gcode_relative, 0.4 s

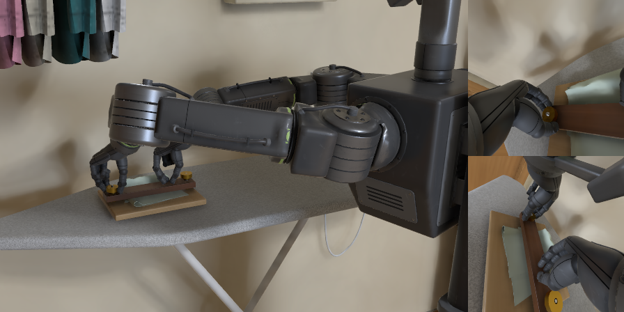R 584 168 926, 0 1 -100, 87 49 1, 5, tips 12 31 103, 20 48 104, 5 47 104, -8 36 49, -18 35 44. L 624 293 929, 0 0 -100, -94 -34 0, 27, tips 12 -19 105, 20 -58 106, 5 -59 105, -8 -33 56, -18 -33 50. Base. Camera -429 895 1405, 70 -64 -32, -68 -74 0

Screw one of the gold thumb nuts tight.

T1 G91 G1 X0.0 Y0.0 Z0.0 A0.0 B0.0 C0.0 S0.8
T2 G91 G1 X0.4 Y0.0 Z-1.8 A0.0 B0.0 C0.0 S4.7
T2 M100 (thumb) 3.1 -24.9 -8.2
T2 M100 (index) -1.5 15.4 -4.2
T2 M100 (middle) -0.9 12.3 -4.4
T2 M100 (ring) 0.0 0.0 -3.2
T2 M100 (little) 0.7 -0.1 -3.5
